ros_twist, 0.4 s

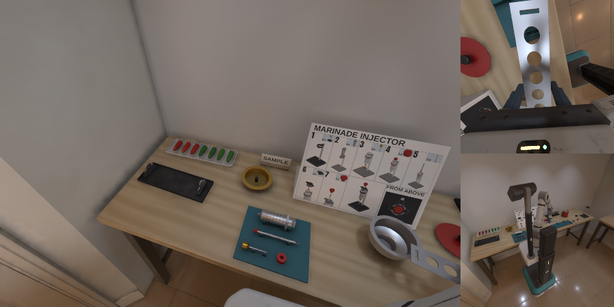R 307 -359 140, 0 -1 -100, -96 28 -1, 56. Base. Head 16 43. Camera 4 172 693, 70 20 -68, 27 -96 0

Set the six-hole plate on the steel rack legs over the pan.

twist: {linear: {x: 0.048, y: 0.238, z: -0.001}, angular: {x: 0.00, y: 0.01, z: 0.05}}
gripper: {position: 0.046}
cmd_vel: {linear: {x: 0.000, y: 0.000}, angular: {z: 0.000}}
head: {pan: 0.00, tilt: 0.00}
